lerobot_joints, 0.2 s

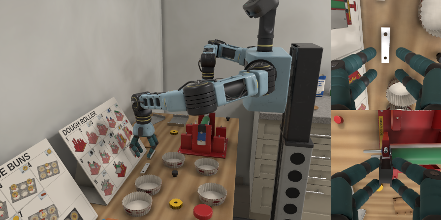R joints 100 40 -95 136 96 -86 6, 296 -88 191, 0 0 -100, 0 100 0, 15, tips 19 -15 131, 19 16 131, -19 15 131, -19 -16 131. L joints 85 55 -99 93 86 -77 41, 502 281 84, 0 0 -100, -100 -4 0, 26, tips 19 21 131, 19 -21 131, -19 -21 131, -19 22 131. Torso joints 707. Base. Camera 135 1253 612, 26 -91 -32, -96 -27 -2
{"right_j1.pos": 100.1, "right_j2.pos": 40.5, "right_j3.pos": -95.1, "right_j4.pos": 136.5, "right_j5.pos": 96.4, "right_j6.pos": -85.6, "right_j7.pos": 5.5, "right_grip.pos": 14, "right_thumb_x.pos": 18.7, "right_thumb_y.pos": -15.2, "right_thumb_z.pos": 130.9, "right_index_x.pos": 18.6, "right_index_y.pos": 16.2, "right_index_z.pos": 130.5, "right_middle_x.pos": -18.6, "right_middle_y.pos": 14.6, "right_middle_z.pos": 131.1, "right_ring_x.pos": -18.6, "right_ring_y.pos": -16.1, "right_ring_z.pos": 130.7, "left_j1.pos": 85.1, "left_j2.pos": 54.5, "left_j3.pos": -99.1, "left_j4.pos": 92.6, "left_j5.pos": 86.4, "left_j6.pos": -77.1, "left_j7.pos": 41.0, "left_grip.pos": 23, "left_thumb_x.pos": 18.8, "left_thumb_y.pos": 21.1, "left_thumb_z.pos": 130.8, "left_index_x.pos": 18.6, "left_index_y.pos": -21.0, "left_index_z.pos": 130.6, "left_middle_x.pos": -18.6, "left_middle_y.pos": -21.3, "left_middle_z.pos": 130.5, "left_ring_x.pos": -18.6, "left_ring_y.pos": 21.8, "left_ring_z.pos": 131.2, "t1.pos": 707.2, "forward.pos": 0.0, "left.pos": 0.0, "turn_left.pos": 0.0}

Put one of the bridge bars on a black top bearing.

{"right_j1.pos": 99.9, "right_j2.pos": 38.1, "right_j3.pos": -96.2, "right_j4.pos": 135.6, "right_j5.pos": 95.2, "right_j6.pos": -86.6, "right_j7.pos": 5.0, "right_grip.pos": 0, "right_thumb_x.pos": 18.7, "right_thumb_y.pos": -11.5, "right_thumb_z.pos": 129.6, "right_index_x.pos": 18.6, "right_index_y.pos": 10.8, "right_index_z.pos": 128.4, "right_middle_x.pos": -18.6, "right_middle_y.pos": 8.3, "right_middle_z.pos": 128.9, "right_ring_x.pos": -18.6, "right_ring_y.pos": -9.6, "right_ring_z.pos": 128.5, "left_j1.pos": 83.8, "left_j2.pos": 54.0, "left_j3.pos": -99.5, "left_j4.pos": 91.6, "left_j5.pos": 85.7, "left_j6.pos": -75.6, "left_j7.pos": 40.6, "left_grip.pos": 24, "left_thumb_x.pos": 18.8, "left_thumb_y.pos": 21.4, "left_thumb_z.pos": 130.9, "left_index_x.pos": 18.6, "left_index_y.pos": -21.4, "left_index_z.pos": 130.7, "left_middle_x.pos": -18.6, "left_middle_y.pos": -21.6, "left_middle_z.pos": 130.6, "left_ring_x.pos": -18.6, "left_ring_y.pos": 21.7, "left_ring_z.pos": 131.3, "t1.pos": 707.1, "forward.pos": 0.1, "left.pos": 0.0, "turn_left.pos": 0.0}
